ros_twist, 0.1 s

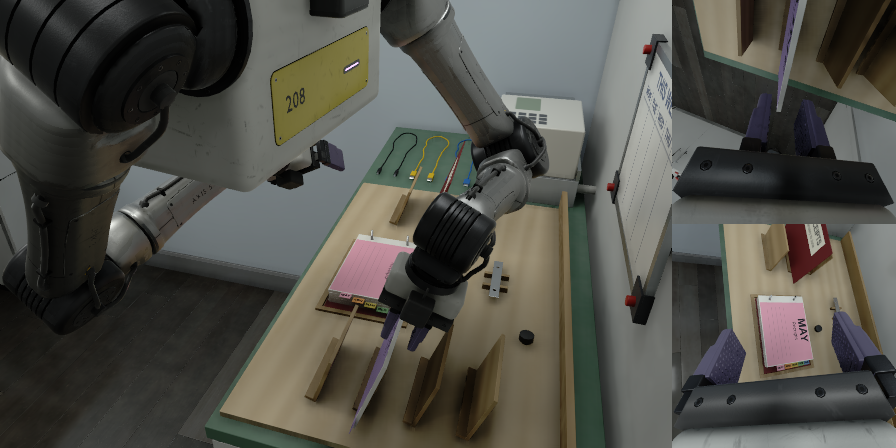R -92 275 285, 20 81 -55, 88 10 47, 94. L 176 33 207, -31 -4 -95, 94 15 -31, 28. Base. Camera 364 -507 721, -40 75 -52, 89 46 -2

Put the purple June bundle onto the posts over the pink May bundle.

right_twist: {linear: {x: 0.000, y: 0.000, z: 0.000}, angular: {x: 0.00, y: 0.00, z: 0.00}}
right_gripper: {position: 0.094}
left_twist: {linear: {x: -0.035, y: -0.007, z: -0.081}, angular: {x: 0.00, y: 0.00, z: 0.00}}
left_gripper: {position: 0.028}
cmd_vel: {linear: {x: 0.000, y: 0.000}, angular: {z: 0.00}}
